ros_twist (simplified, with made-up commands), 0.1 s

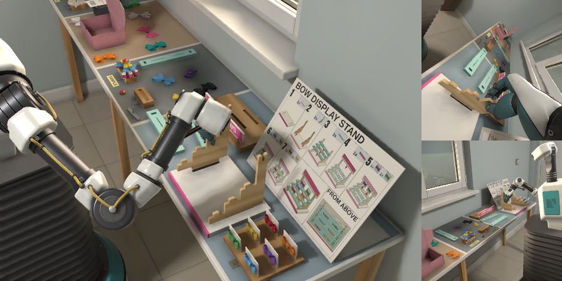R 512 -326 879, 34 4 -94, 14 99 9, 3, tips 14 35 124, 24 53 125, 6 54 125, -10 43 56, -22 42 51. Base. Camera -67 -1168 1735, 44 63 -64, 82 -57 0

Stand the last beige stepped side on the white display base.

twist: {linear: {x: -0.004, y: -0.001, z: 0.002}, angular: {x: 0.00, y: 0.00, z: 0.00}}
gripper: {position: 0.000}
thumb: {thumb_x: 0.000, thumb_y: 0.000, thumb_z: 0.000}
index: {index_x: 0.000, index_y: 0.000, index_z: 0.000}
middle: {middle_x: 0.000, middle_y: 0.000, middle_z: 0.000}
ring: {ring_x: 0.000, ring_y: 0.000, ring_z: 0.000}
little: {little_x: 0.000, little_y: 0.000, little_z: 0.000}
cmd_vel: {linear: {x: 0.000, y: 0.000}, angular: {z: 0.00}}
